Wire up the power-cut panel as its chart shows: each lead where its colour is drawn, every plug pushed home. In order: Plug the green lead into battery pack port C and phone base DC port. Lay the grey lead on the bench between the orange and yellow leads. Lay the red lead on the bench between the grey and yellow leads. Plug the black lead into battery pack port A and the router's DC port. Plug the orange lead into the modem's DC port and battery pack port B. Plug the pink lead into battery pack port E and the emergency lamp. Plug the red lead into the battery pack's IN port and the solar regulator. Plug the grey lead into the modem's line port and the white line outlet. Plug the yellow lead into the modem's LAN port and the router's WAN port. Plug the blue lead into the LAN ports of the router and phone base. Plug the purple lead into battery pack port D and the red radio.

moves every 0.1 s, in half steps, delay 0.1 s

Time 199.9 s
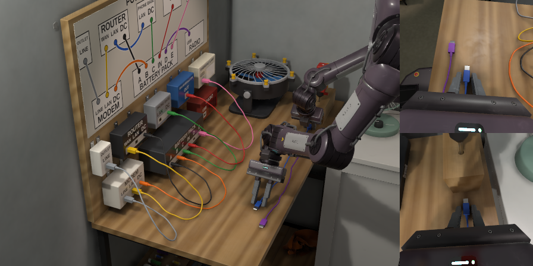C530 R602769722525582552590500456024e660672693 L542769600474582448411500545024e580687549

R501498498
hold
hold
hold
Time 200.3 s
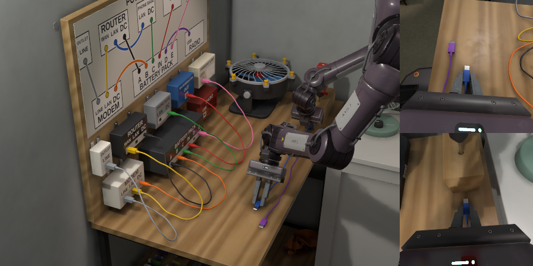C530 R602769722525582552590500456014e660672693 L542769600474582448411500545014e580687549

hold
hold
R501490498 L501490498
R499476496 L501478498
R498458492500494500500e528500488 L503458503500506500500
